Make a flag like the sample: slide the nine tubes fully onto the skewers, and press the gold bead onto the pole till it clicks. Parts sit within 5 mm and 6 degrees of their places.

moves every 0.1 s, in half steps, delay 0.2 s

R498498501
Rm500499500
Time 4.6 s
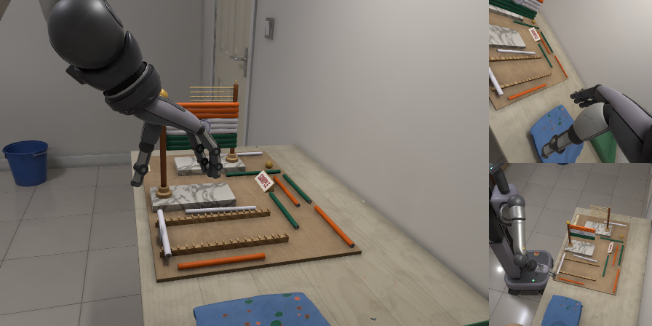C522 R476551361500600500584500554081t513490603i518589604m503590605r489590602e416476398

Ri498500500m500484499r500491501
Ri496500500m500463488r500464495
Ri496500500m501453468r502447473
Ri497500500m502465463r502457456
Rr502481464
Rr501496481
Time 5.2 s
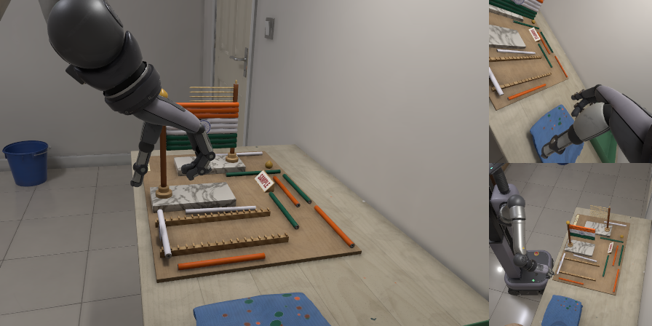C522 R476551361500600500584500554061t513490603i513589604m505538572r491534569e416476398

Rm500499494
Rt500501500m500500496r500500495
R504490498500494500500t500509501i500492501
R510476493500484500500t500514501i500489501
R520458485500472500500t500515501i500486501
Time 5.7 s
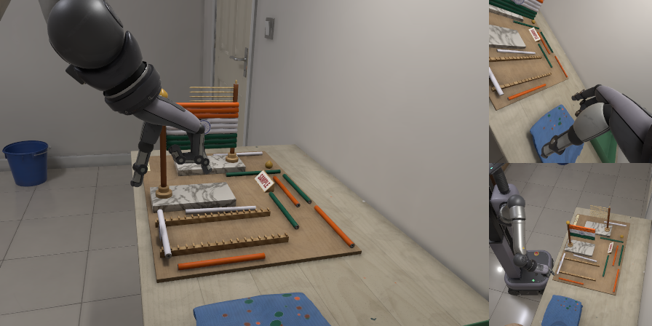C522 R476551361500600500584500554057t513492604i513586605m505536563r492533556e416476398

R527442477500462500500t500513500i500487500
R528436475500460500500t500512500i500487500
R525442476500464500500t500513500i500488500
R515458485500474500500t500511500i500488500
R508476492t500509500i500493500
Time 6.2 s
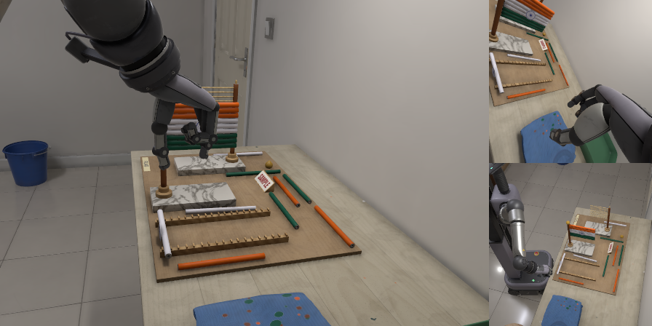C522 R481541357500600501570500572025t513513605i513565605m505536563r491534555e419479390

Rt500502500i500495500
R500496500499498498500t500503500i500497500
Rt500504499i500494499m500500499
Rt501515496i502485496m500500498r500500498
Rt500505499i500495499m500500499r500501500
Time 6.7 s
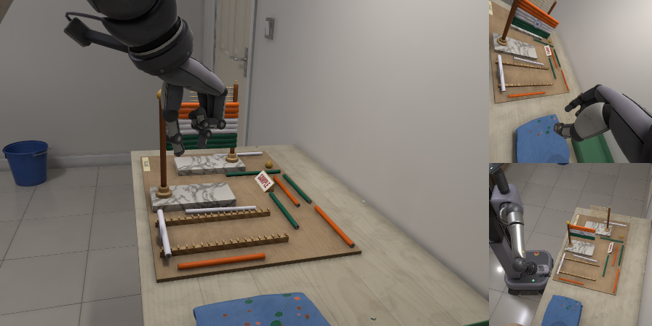C522 R483538356500600500565500576012t513522605i513556605m505536563r491534555e419480388

Rt499498501i499503501m500500501r500500501 B501501503
Rt499493502i498508502r500500501 B504502512
B509505525
B514507539
B517510550
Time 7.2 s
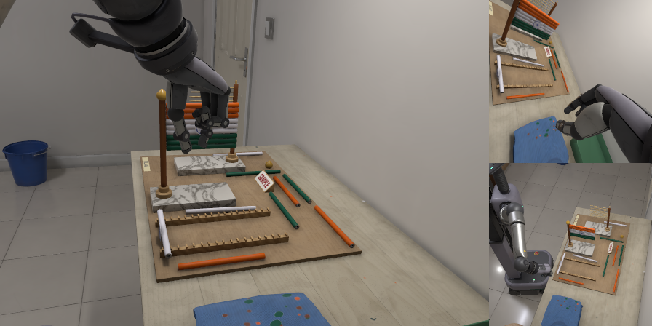C522 R485538362500600501562499578009t512524604i513554605m505536563r491534555e421480392

Ri500501500 B520512559
B523514567
B525514574
B526515578
B527516579
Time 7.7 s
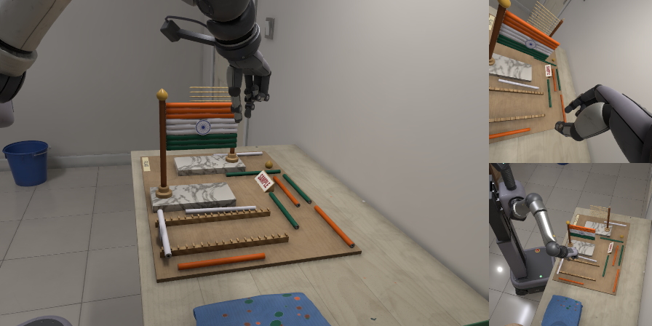C522 R503538414500600500541500591010t512523605i513555605m505536563r491534555e432480423

B527517579
B526516576
B524514571
B521513564
R498498496500500500500 B518511556
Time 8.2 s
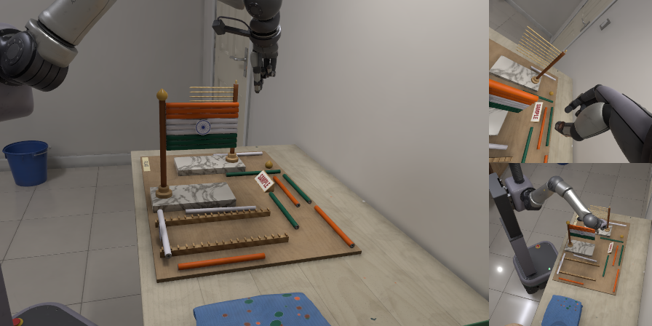C522 R506538470500600500517500599010t512523605i513555605m505536563r491534555e435480464

B515509545
B512506533
B507504520
B503501509
hold
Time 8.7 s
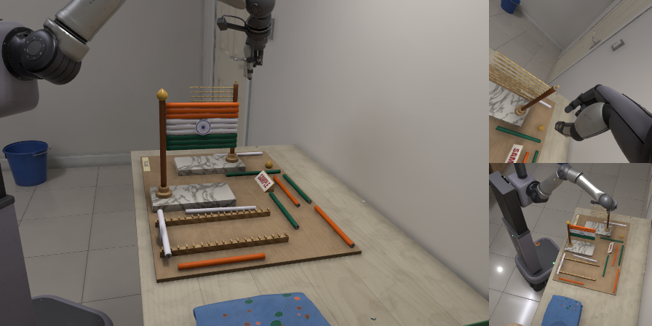C522 R502539503500600500502500600010t512523605i513555605m505536563r491534555e432480486

hold
hold
hold
hold
hold
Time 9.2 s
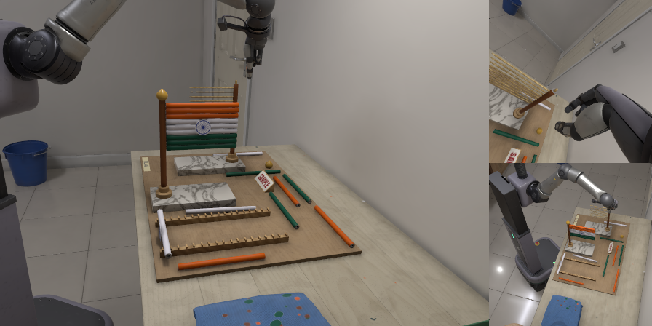C522 R502538502500600500502500600010t512523605i513555605m505536563r491534555e432480486

R500502500
R504526500500494504500
R509554501499488509500
R517592499498480516500
R524618501497474519500
R525636498499470518500
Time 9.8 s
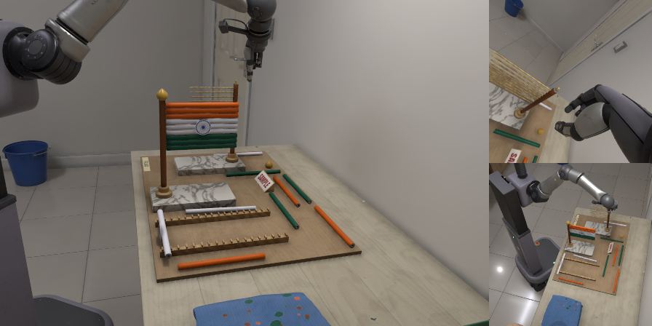C522 R503543502497600500498500600010t512523605i513555605m505536563r491534555e437485486

R523642499499470513500
R519644498499472509500e567618480
R516644497500476504500
R516644497501482502500
R514640498500486500500
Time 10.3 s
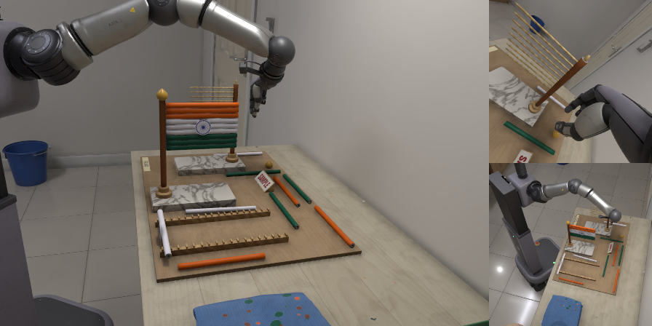C522 R507570502487599496478501598010t512523605i513555605m505536563r491534555e452507484

R512626497
R507606497502496499500
R503578497
R499554498
R497530499
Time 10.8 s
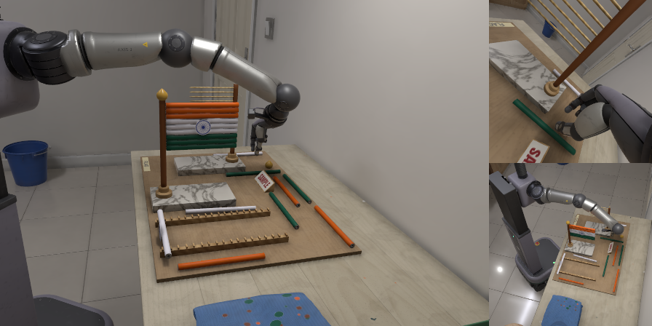C522 R510596502486599496471500596010t512523605i513555605m505536563r491534555e457528481

hold
hold
hold
hold
hold
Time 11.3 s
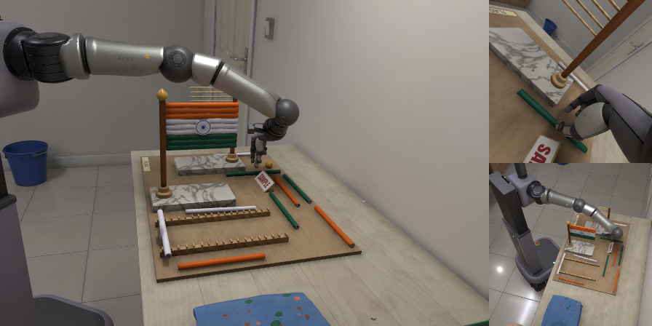C522 R510602502486599496471500596010t512523605i513555605m505536563r491534555e457532481

hold
R494496501
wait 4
R497514499
R497530499
R497536499497500499500
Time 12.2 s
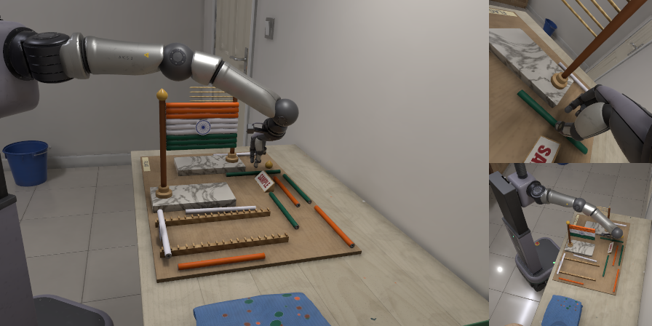C522 R510601502486599496471500596010t512523605i513555605m505536563r491534555e457531481

R498530501
hold
R497508503
R495504504
R495502504
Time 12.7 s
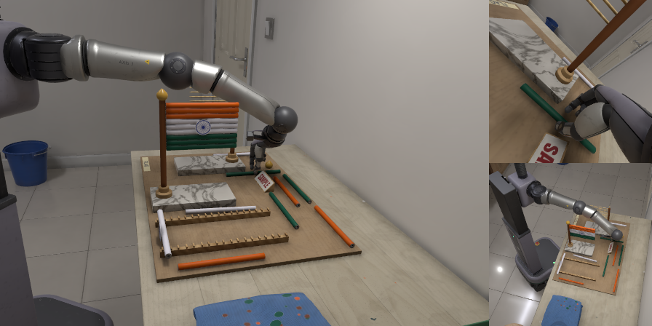C522 R510607502487599495471501596010t512523605i513555605m505536563r491534555e457537480

R495502504
R495502504
R495504504
R495504504
hold
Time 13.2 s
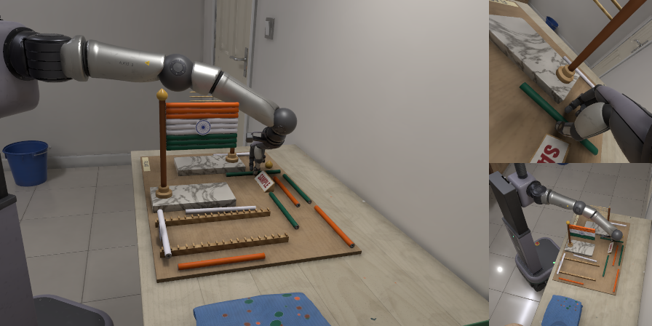C522 R510608503487599495471501596010t512523605i513555605m505536563r491534555e457538481

hold
hold
hold
Rt500506500i500496500
hold
Ri500496500
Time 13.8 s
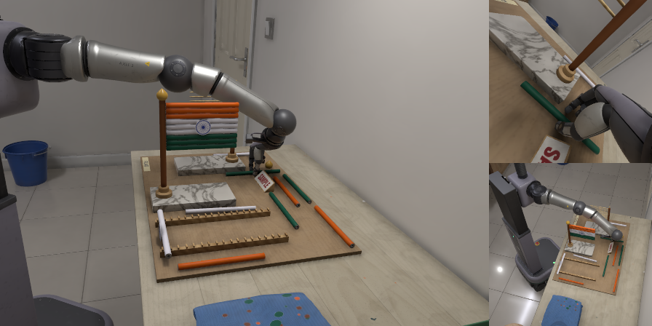C522 R510609503487599495471501596009t512524605i513555605m505536563r491534555e457538481

Rt500505500i500496500
Rt500505500i500496500
Rt500501500i500499500
Rt500501499i500499499m500500499r500500499
Rm500500498
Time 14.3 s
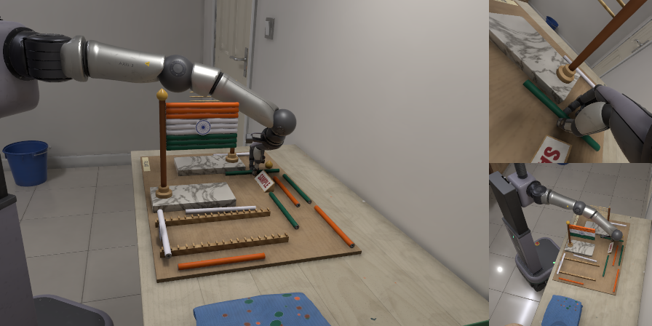C522 R510609503487599495471501596002t512529605i513551606m505536563r491534555e457538481

R496494502r500500499
R496484502r500500499
R496466502500502500500
R494446502500504500500
R488424507500512500500
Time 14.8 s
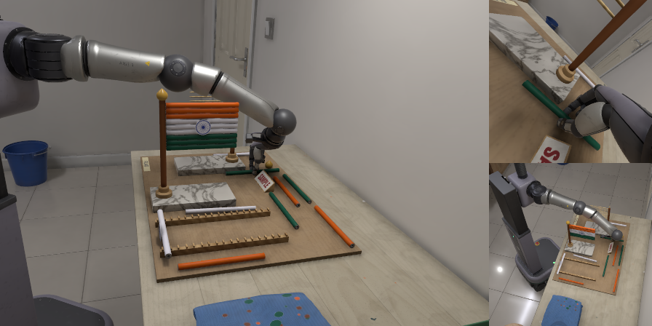C522 R510608503487599495471501596003t512528604i513551605m505537561r491534554e457536482

R481400511500522500500
R476382510500534500500m500500499
R475370502500542500500
R479366492500544500500
R482366477501544502500
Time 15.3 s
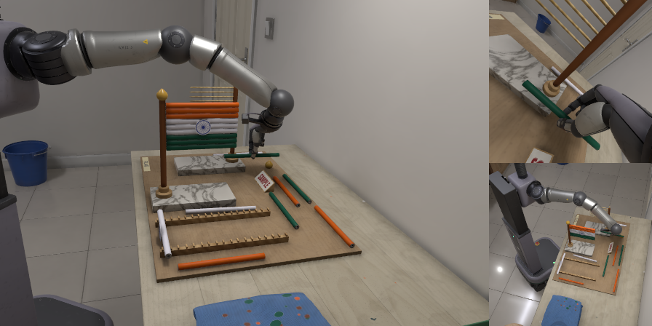C522 R507591505486599497483501599003t512528604i513551605m505537561r491534554e453512486

R484368468501542502500t501502500
R485370461502542504500
R482370462503542503500
R477372466503542503500
R465376480501542502500e426420510
